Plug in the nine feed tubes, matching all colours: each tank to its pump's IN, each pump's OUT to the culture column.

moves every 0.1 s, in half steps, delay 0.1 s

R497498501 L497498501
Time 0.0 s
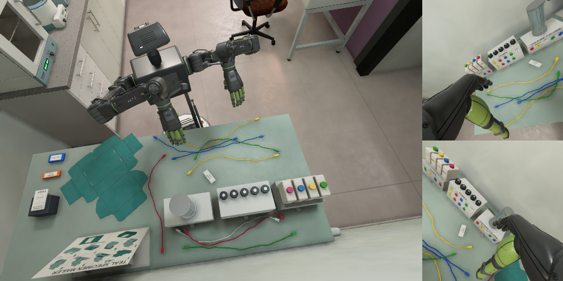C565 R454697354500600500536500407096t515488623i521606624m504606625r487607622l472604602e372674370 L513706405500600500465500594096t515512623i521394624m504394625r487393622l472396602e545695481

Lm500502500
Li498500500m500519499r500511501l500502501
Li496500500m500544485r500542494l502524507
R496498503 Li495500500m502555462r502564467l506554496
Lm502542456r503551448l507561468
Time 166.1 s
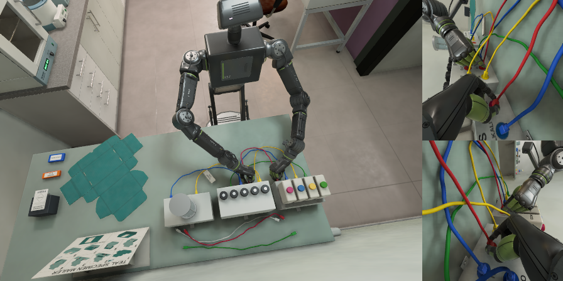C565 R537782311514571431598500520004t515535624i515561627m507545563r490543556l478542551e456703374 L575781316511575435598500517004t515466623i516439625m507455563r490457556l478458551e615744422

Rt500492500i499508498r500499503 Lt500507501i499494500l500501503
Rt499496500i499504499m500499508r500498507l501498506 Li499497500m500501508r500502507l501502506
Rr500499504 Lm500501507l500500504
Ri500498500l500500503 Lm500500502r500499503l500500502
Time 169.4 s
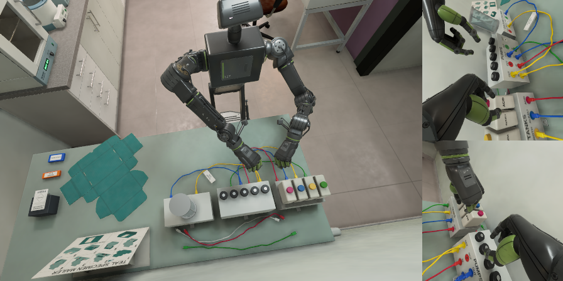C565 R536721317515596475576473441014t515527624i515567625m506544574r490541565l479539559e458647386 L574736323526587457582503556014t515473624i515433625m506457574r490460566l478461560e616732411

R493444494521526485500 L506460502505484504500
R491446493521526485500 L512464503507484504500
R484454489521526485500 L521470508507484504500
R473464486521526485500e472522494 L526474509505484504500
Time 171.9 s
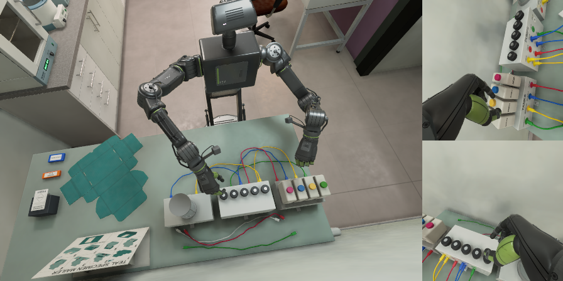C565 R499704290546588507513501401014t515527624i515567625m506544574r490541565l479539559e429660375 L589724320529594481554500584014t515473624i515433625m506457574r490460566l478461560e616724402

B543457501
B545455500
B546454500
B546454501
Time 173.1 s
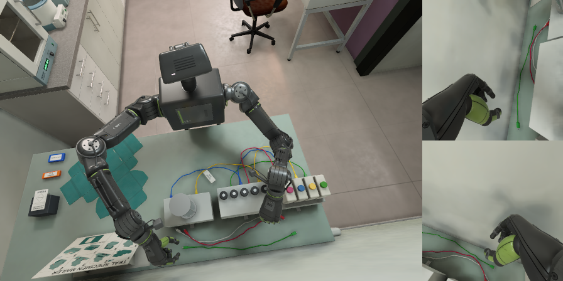C565 R456705234547588507514501401014t515527624i515567625m506544574r490541565l479539559e385659319 L547724264530594482554499584014t515473624i515433625m506457574r490460566l478461560e573725347

hold
hold
hold
hold
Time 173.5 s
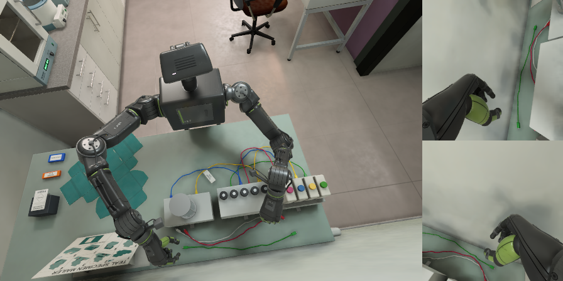C565 R457704235546588507514500401014t515527624i515567625m506544574r490541565l479539559e385659318 L548724265529594482554500584014t515473624i515433625m506457574r490460566l478461560e573725345

hold
hold
hold
hold
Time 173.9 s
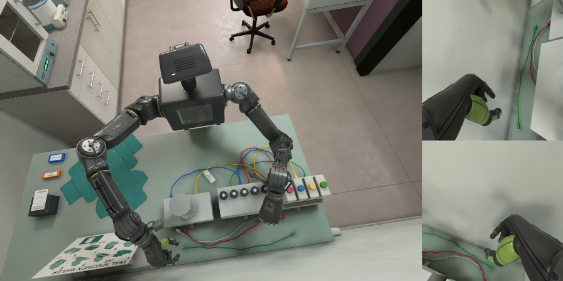C565 R456705234547588507514501401014t515527624i515567625m506544574r490541565l479539559e385659317 L547724264529594482554499584014t515473624i515433625m506457574r490460566l478461560e572724345

hold
R498526499
R493556494500502500500
R490578491501502498500
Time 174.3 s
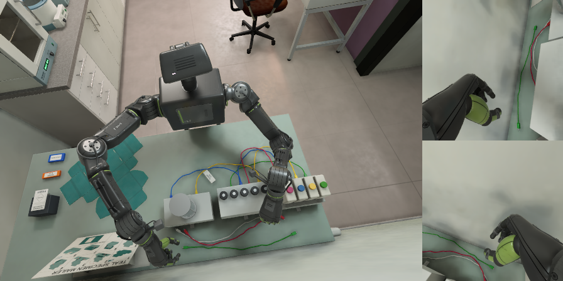C565 R456708234546588507514501401014t515527624i515567625m506544574r490541565l479539559e385660317 L547724265529594482554500584014t515473624i515433625m506457574r490460566l478461560e572724345

R490588491499502498500e500542484
R490594493499502498500e504540485
R491594493e507548483
R490596491500504500500
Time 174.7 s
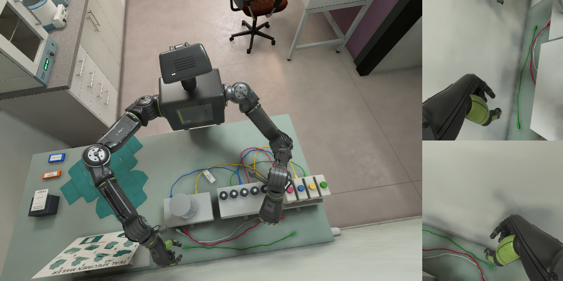C565 R454728231548588507512501401014t515527624i515567625m506544574r490541565l479539559e384668314 L547724264529594482554500584014t515473624i515433625m506457574r490460566l478461560e572724345

R490598491500504500500
R490598491499504498500
R491596489
R490594491
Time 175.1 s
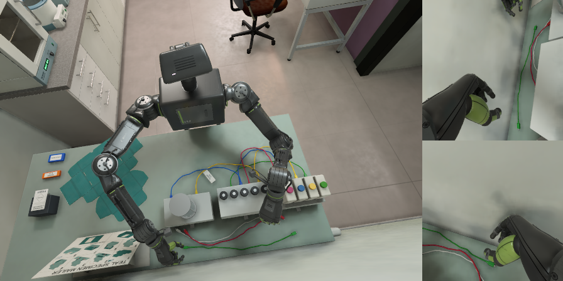C565 R452751228549587505510501401014t515527624i515567625m506544574r490541565l479539559e386681310 L547724264529594482554500584014t515473624i515433625m506457574r490460566l478461560e572725345

R490596493499504498500e521574491
R487596494
R482590497
R473574509500502500500
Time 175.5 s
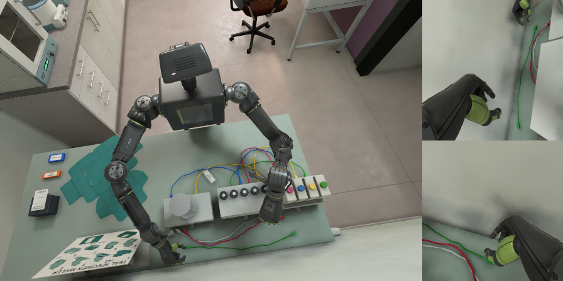C565 R450773226550587504509500400014t515527624i515567625m506544574r490541565l479539559e389698309 L547724264529594482554500584014t515473624i515433625m506457574r490460566l478461560e572724345

R463554521
R459534528498502499500
R465520528
R481506517
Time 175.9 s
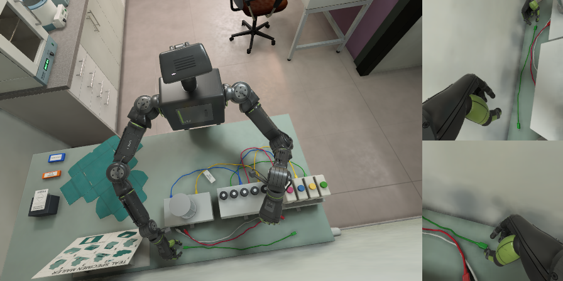C565 R442784229550587504507500400014t515527624i515567625m506544574r490541565l479539559e385708312 L547724264529594482554500584014t515473624i515433625m506457574r490460566l478461560e572724345

hold
R501498502
hold
R503498503
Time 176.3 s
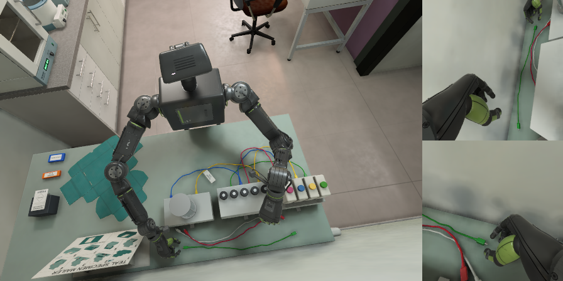C565 R440785231550587504507500400014t515527624i515567625m506544574r490541565l479539559e383709314 L547724264529594482554500584014t515473624i515433625m506457574r490460566l478461560e572724345

R518502501
R534508497500502500500
R538516496
R532522497
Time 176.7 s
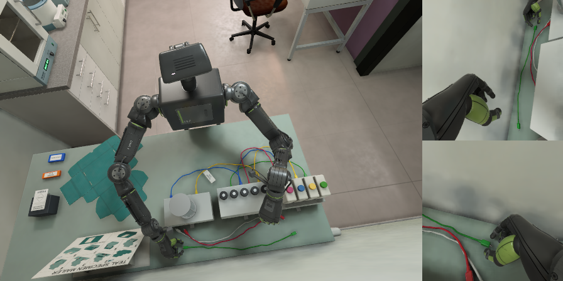C565 R445787230550586503507500400014t515527624i515567625m506544574r490541565l479539559e386709312 L547724264529594482554500584014t515473624i515433625m506457574r490460566l478461560e572724345

R518524501
R506520502
R499510504
hold
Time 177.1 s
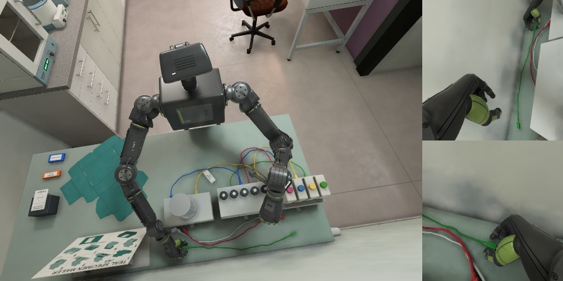C565 R449791229550586503506500400013t516526624i515566625m506544574r490541565l479539559e391714312 L547724265529594482554500584014t515473624i515433625m506457574r490460566l478461560e572724345

Ri500501501
hold
Rt499505500i500498501
R500506506i500497500
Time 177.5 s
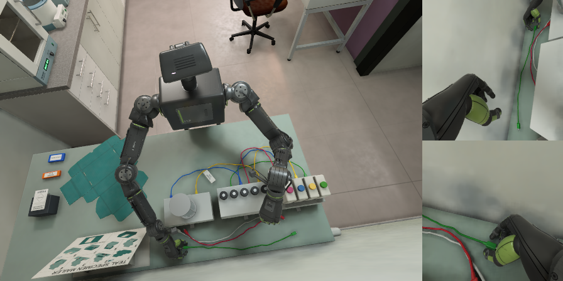C565 R448791229550586503506499400013t516526624i516565625m506544574r490541565l479539559e392714312 L547724264529594482554500584014t515473624i515433625m506457574r490460566l478461560e572724345

R500502508i500496500
Rt499505500i500495500
R500500506t499504500i500495500
Rt499505500i500495500
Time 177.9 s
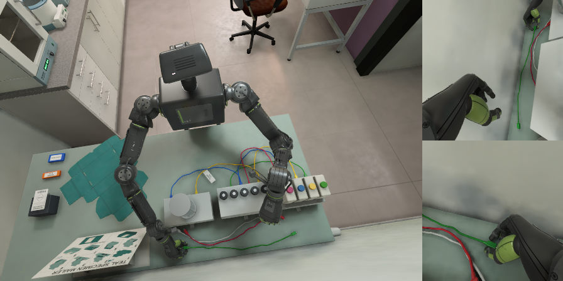C565 R449790229550586503506500400006t516532625i516561626m506544574r490541565l479539559e391714312 L547724264529594482554500584014t515473624i515433625m506457574r490460566l478461560e572724345

Rt499505500i500494500
Rt499502499i500498499
Rt500507497i501493497m500500499
Rt501512495i502488495m501500497r500500497l500500497
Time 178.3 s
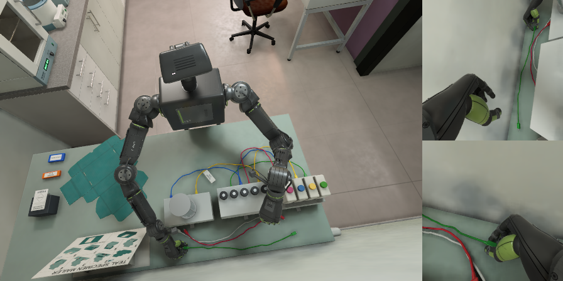C565 R449790229550586503506500400003t516533625i516559626m506544574r490541565l479539559e391713312 L547724264529594482554500584014t515473624i515433625m506457574r490460566l478461560e572724345

Rt501515495i502486495
Rm500500497r500500497l501500497
Rm500500497r500500497l501501498
Rm500500497l501501498e499516504
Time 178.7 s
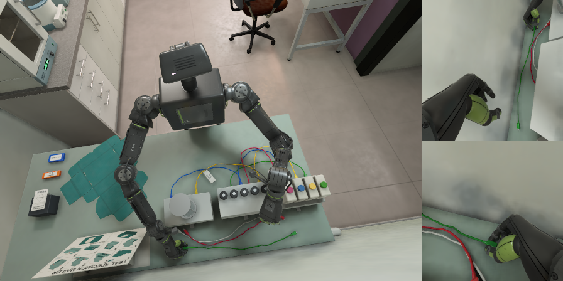C565 R449791229550586503506500400001t516535624i516557625m506544571r490541562l479539556e391714312 L547724264529594482554500584014t515473624i515433625m506457574r490460566l478461560e572724345

Rm500500497r500500497l500500498e495526509
R499498504m500500497l500500498e497530512
Rm500500497r500501497l500500498e498532514
Re500532515
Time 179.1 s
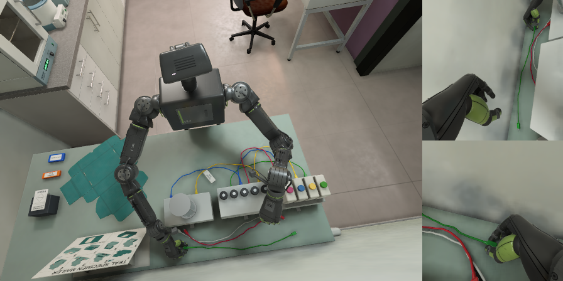C565 R449791229550586503507500400001t516535624i516557625m506544567r490541559l479540554e390717313 L547724264529594482554500584014t515473624i515433625m506457574r490460566l478461560e572725345

Rt501512496i502488496m500500497r500501498l500501498e503532513
R499496502t501514496i502487495m500500497r500501498e506534514
Rt501512496i502488496e508534515
R499496502498500499500t501511497i502490496m500501498r499501499l500501499e508532515
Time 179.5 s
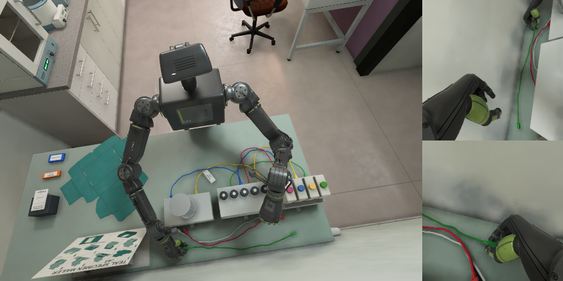C565 R449791229550586504507501400002t516535624i516557625m507545564r490542557l478541552e390724316 L547724264529594482554500584014t515473624i515433625m506457574r490460566l478461560e572725345

Rt500507498i501494498e513532514
R499494502t500506498i501495498m500500501r500501500l500500501e517532513
Rr500500501e519532514
R499496502i501494498m500499502e522532512
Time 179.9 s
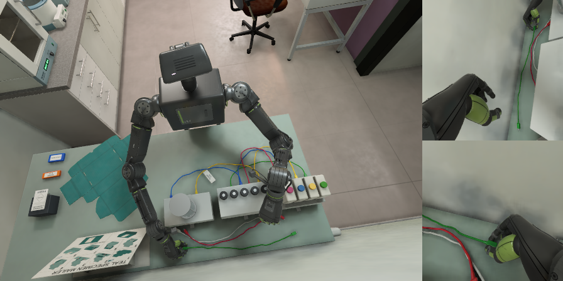C565 R449791229550586504507500400002t516534624i516558625m507545563r490543556l478542551e391731320 L547724264529594482554500584014t515473624i515433625m506457574r490460566l478461560e572724345

R502496501498500501500e526530511
R500496500e528526512
Re530524511
R499496502e532524511
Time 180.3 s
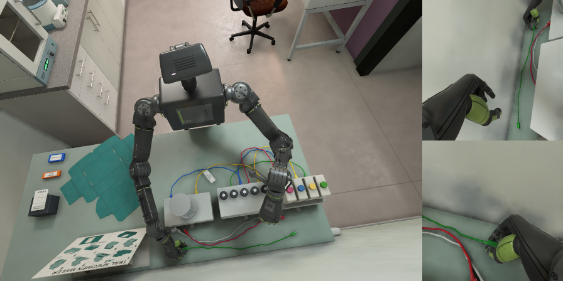C565 R449791229550587503507500400002t515534624i516558625m507544565r490542557l478541552e396738323 L547724264529594482554500584014t515473624i515433625m506457574r490460566l478461560e572724345

R498496501500502500500e529518508
hold
R499496502
hold
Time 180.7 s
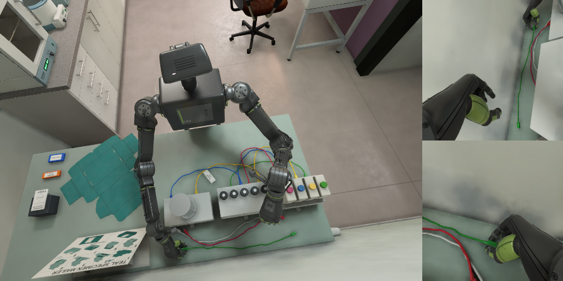C565 R449791229550587503506500400002t515534624i516558625m507544565r490542557l478541552e400742325 L547724264529594482554500584014t515473624i515433625m506457574r490460566l478461560e572724345

hold
R499466504t501507498i501492497r500500501l501500501
R498434506t502511497i502488496l501500500
R498410508m500500499r500500499
R500398508500498500500t501514496i502486495l500500499
